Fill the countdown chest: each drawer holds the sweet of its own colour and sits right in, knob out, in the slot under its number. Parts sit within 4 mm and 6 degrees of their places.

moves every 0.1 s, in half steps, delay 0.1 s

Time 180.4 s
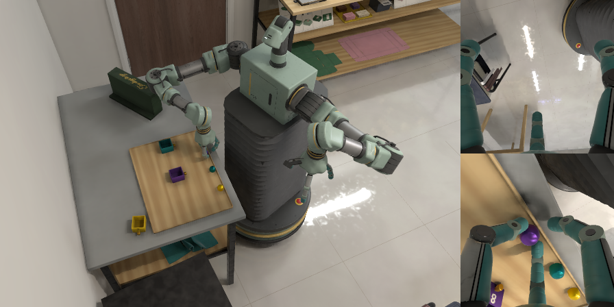C552 R478859538508600503578496438028t500478648i517510647m479513649e425798587 L571788450500600500433500574142t500582647i571459647m429459647e632764457

Rt500506497i497498497m507494495
R501494502t500508497i495497498m508493496
R494474495
R483454484 L501496504
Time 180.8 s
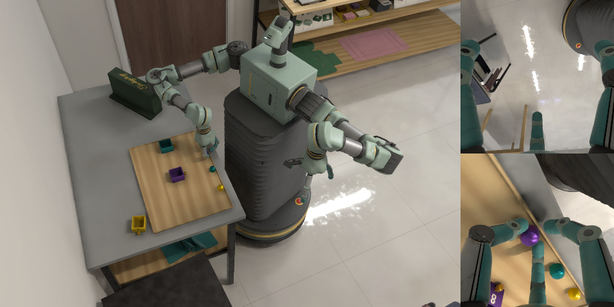C552 R478859538508600503578496438025t500479647i514508644m480513647e425797587 L571788450500600500433500574142t500582647i571459647m429459647e632764457

R453446453498502501500
R424450424t500506498m506491497
R402460402
R396468393
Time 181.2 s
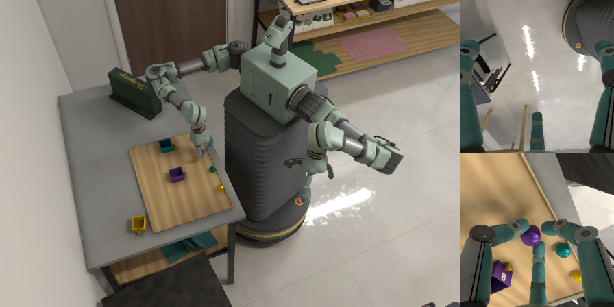C552 R469851529508600503578496437024t500479647i513507644m480514647e425789584 L571788450500600500433500574142t500582647i571459647m429459647e632764457

R399480396499500502500
R408488406
R432506432
R459518460
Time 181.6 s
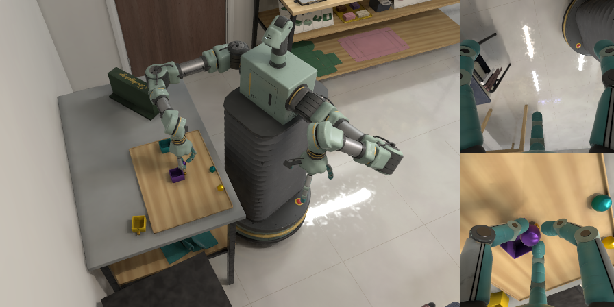C552 R451848510508600503578496437024t500479647i513507644m480514647e428785575 L571788450500600500433500574142t500582647i571459647m429459647e632764457

R481520485
Rm506490496
R499502502499502502500
hold
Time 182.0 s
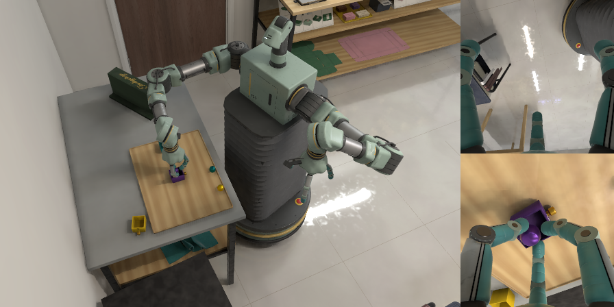C552 R447851506507600502578496437024t500479647i513507644m480513647e429787574 L571788450500600500433500574142t500582647i571459647m429459647e632764457

hold
R501496502t500505498m505494498
Rt500502499m502498499
Rt500499500i501500500m499500500
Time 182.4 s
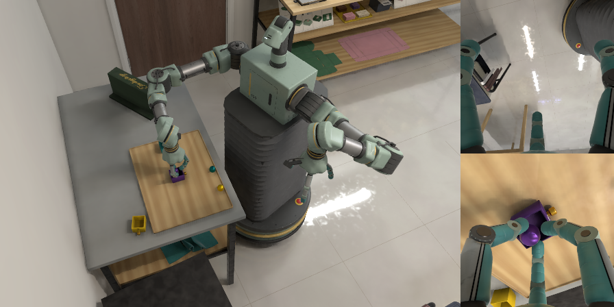C552 R447851506506600502577497437024t500478647i513507644m480513647e429787574 L571788450500600500433500574142t500582647i571459647m429459647e632764457

R501500502t500498500i502501500m498501500
R501498502t500497500i504502500m497501500
Rt500496500i504503501m496502500
Rt500489500i513508502m490505500
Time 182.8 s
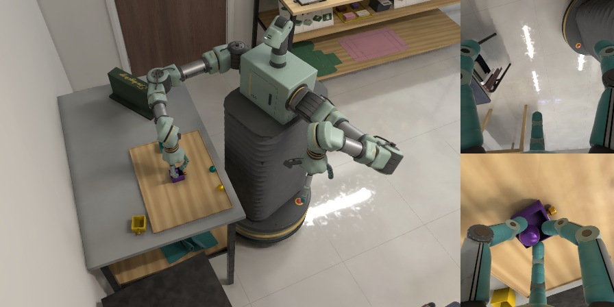C552 R447851506506600502577497437030t500475647i515508644m477515647e429787574 L571788450500600500433500574142t500582647i571459647m429459647e632764457

Rt500482499i520512502m484508499
Rt500476499i525515502m479511499
Rt500476499i525514501m479511499
Rt500484500m487507500
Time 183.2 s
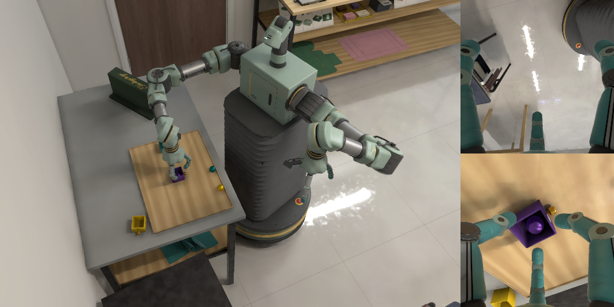C552 R447851506506600502577497437075t500453647i537521647m459524647e429787574 L571788450500600500433500574142t500582647i571459647m429459647e632764457

hold
Ri504502500m498501500
R499496504500498500500t500497500i504502500m497501500
R500494515504490501500t500497500i504502500m497502500
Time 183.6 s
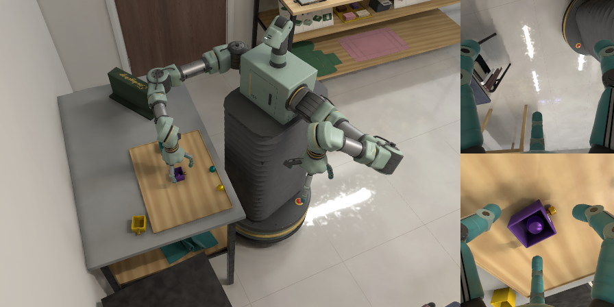C552 R447851506506600502577497437100t500442647i550529647m450529647e429786574 L571788450500600500433500574142t500582647i571459647m429459647e632764457

R500492527507482502500
R499488540512474505500
R497488547514468506500
R497486547514470506500
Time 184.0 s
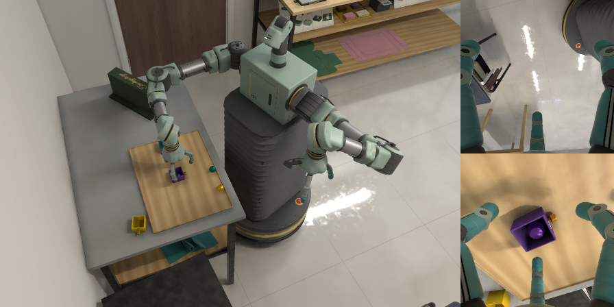C552 R447849511504600508584501446106t500439647i553530647m448531647e428783575 L571788450500600500433500574142t500582647i571459647m429459647e632764457

R497492540512474507500
R499502525507484504500
R500516513
R499522504
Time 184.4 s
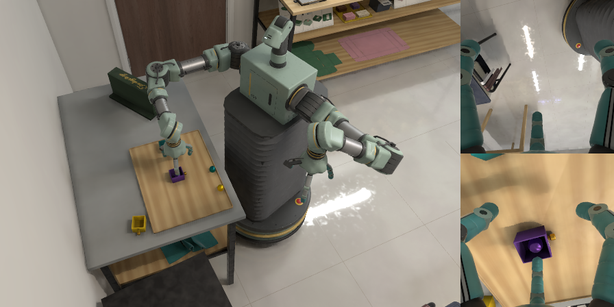C552 R446849517499599515591507459106t500439647i553530647m448531647e428780575 L571788450500600500433500574142t500582647i571459647m429459647e632764457

R499520502
R499510504
R496502509
R495500512m499500500
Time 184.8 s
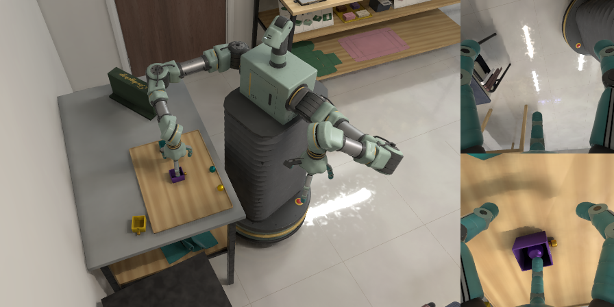C552 R446852517499599515591507460106t500439647i553530647m448531647e428782575 L571788450500600500433500574142t500582647i571459647m429459647e632764457

R493500512
hold
R497496505
R501486504
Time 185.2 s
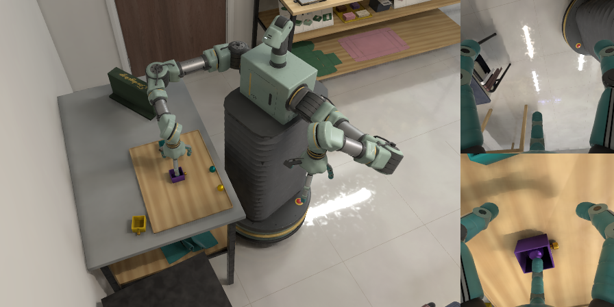C552 R445852518499599514591507460107t500439647i553530647m446532647e427782577 L571788450500600500433500574142t500582647i571459647m429459647e632764457

R502476501
R510472491494508502500
R521478479490516501500
R530490468484524503500
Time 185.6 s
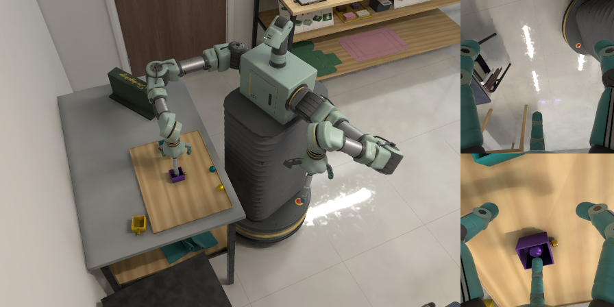C552 R446849517499599513590507457107t500439647i553530647m446531647e427780577 L571788450500600500433500574142t500582647i571459647m429459647e632764457

R536502460480530504500
R535508463481530506500
R530508468483524505500
R520504482488514503500
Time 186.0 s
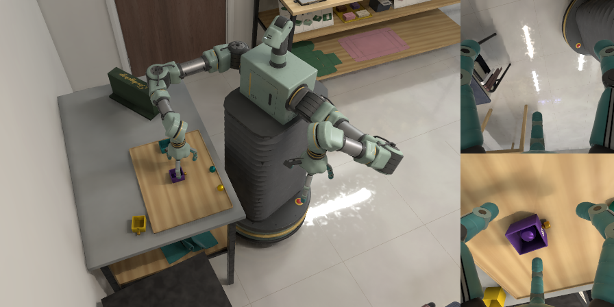C552 R452849510498600502581503441107t500439647i553530647m447531647e429785574 L571788450500600500433500574142t500582647i571459647m429459647e632764457

hold
hold
hold
R501514502496502507500t500504500i497498500m503498500
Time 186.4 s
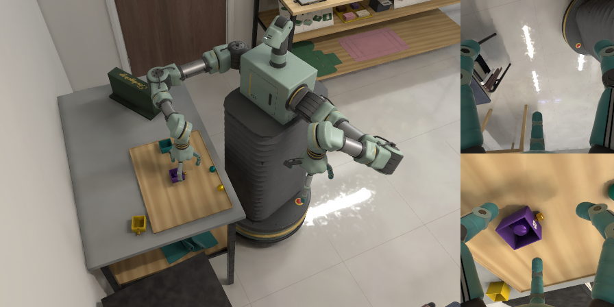C552 R454850508496600499579502438107t500439647i553530647m447531647e429786574 L571788450500600500433500574142t500582647i571459647m429459647e632764457

R502530501492502515500t500512500i490495500m510494500
R505538503493502519500i490495500m510494500
R503532503494500516500t500508500i490495500m510494500
R501520502495500512500t500504500i490494500m510494500
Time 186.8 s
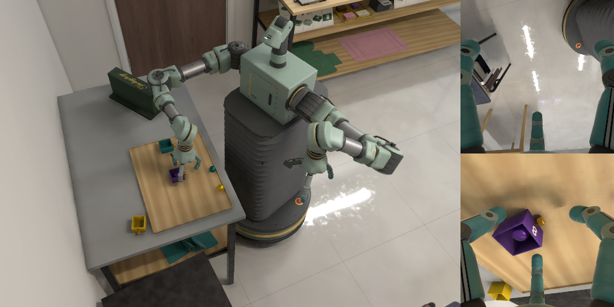C552 R454856508487599495577507437084t500450647i543525647m456525647e429788573 L571788450500600500433500574142t500582647i571459647m429459647e632764457

Rt500503500i490494500m510494500
R501502502t500507500i490494500m511494500
Rt500511500i489494500m511494500
Rt500512500i490494500m510494500
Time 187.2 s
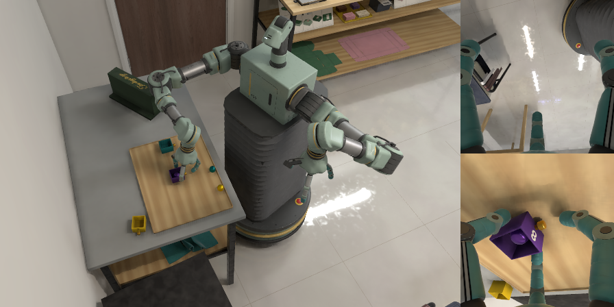C552 R454857508484599494577508437060t500458647i532518647m469518647e430789573 L571788450500600500433500574142t500582647i571459647m429459647e632764457

Rt500512500i495497500m505497500
Rt500501499m502499499
Rt500503498i496498498m506495497
Rt500506498i493496497m511491496
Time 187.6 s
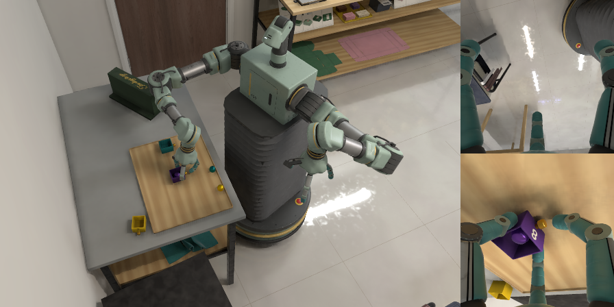C552 R454857508484599494577508437052t500462647i526515646m472518647e430789573 L571788450500600500433500574142t500582647i571459647m429459647e632764457

R499494504m509492497
R496476514t500508498
R490454530498498501500m505492497
R479438564498492501500m505491498e472454560
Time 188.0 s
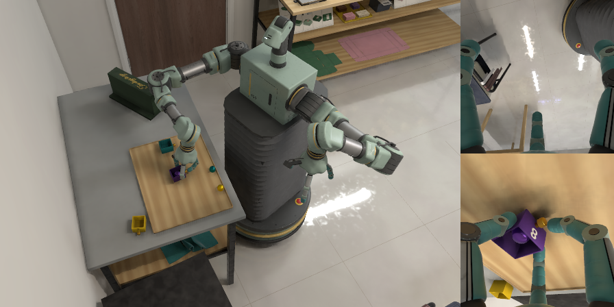C552 R453855509484599494577508437045t500462646i520512644m475518646e429789573 L571788450500600500433500574142t500582647i571459647m429459647e632764457

R468434597499488502500e464448592
R459436623501486502500e461448624
R457440631501486502500e467452637
R458442633500486500500m505490497e478462644
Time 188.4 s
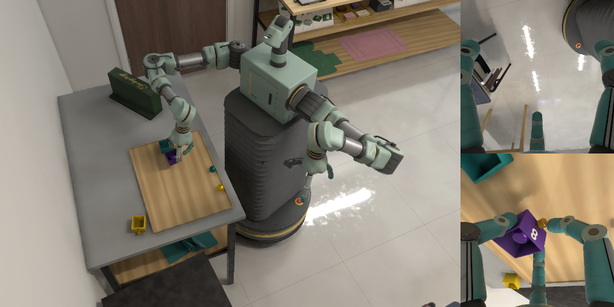C552 R446843529484598491582509444045t500463646i520511644m474518647e422778595 L571789450500600501433500574142t500582647i571459647m429459647e632764457

R458438633500486500500
R456442634500486500500
R456442634501486502500
R456442634501486502500
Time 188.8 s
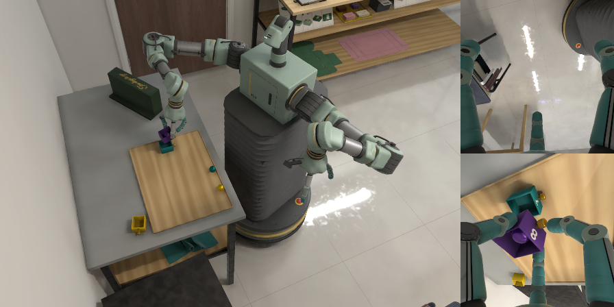C552 R438833553484598489587509451045t500463646i520511644m474518646e421772624 L571788450500600500433500574142t500582647i571459647m429459647e632764457

R456444634501484502500
R456444634501484502500
R456446634500486500500
R456450634500486500500m505489498
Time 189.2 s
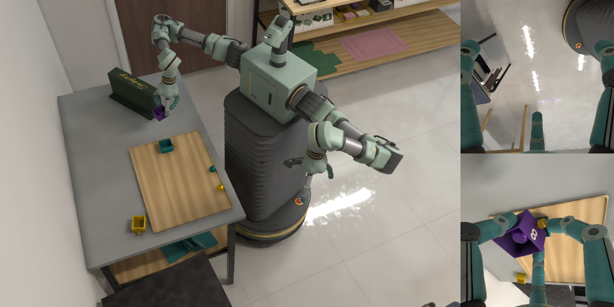C552 R430823577484598487591509460045t500463646i520511644m473518646e430772653 L571788450500600500433500574142t500582647i571459647m429459647e632764457

R455458636501486502500
R455472638501486502500
R454482641501488502500
R452492641501488502500
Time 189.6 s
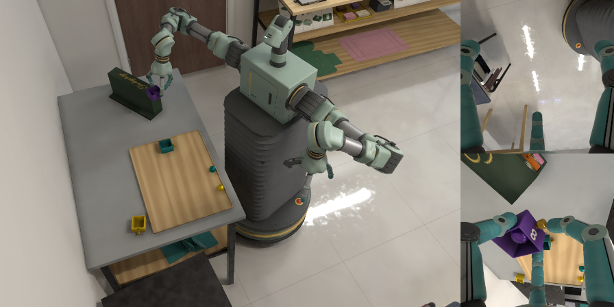C552 R422817601485598485594509468046t500463646i520511644m472517647e444780676 L571788450500600500433500574142t500582647i571459647m429459647e632764457

R452496641501488502500e579556571
R452498643501488502500
R452498641501488502500
R452504641501488502500
